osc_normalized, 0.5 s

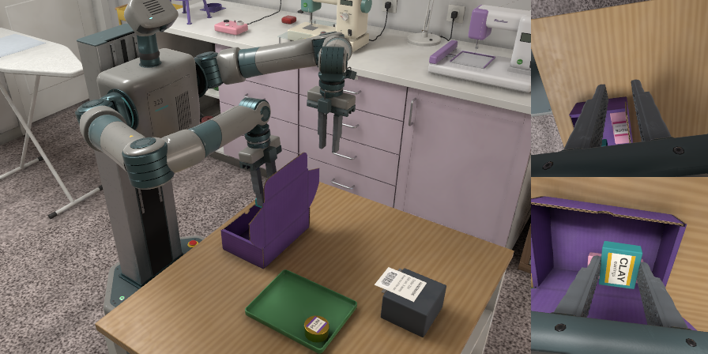R 545 -59 125, 14 0 -99, 1 100 0, 48. L 629 133 228, -1 0 -100, 100 1 -1, 32. Base. Camera 1325 -1060 993, -52 67 -53, 80 60 -3

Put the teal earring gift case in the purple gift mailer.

[-0.005, 0.000, -0.111, 0.000, 0.000, 0.000, 0.37, 0.000, 0.000, 0.000, 0.000, 0.000, 0.000, 0.49, 0.000, 0.000, 0.000]
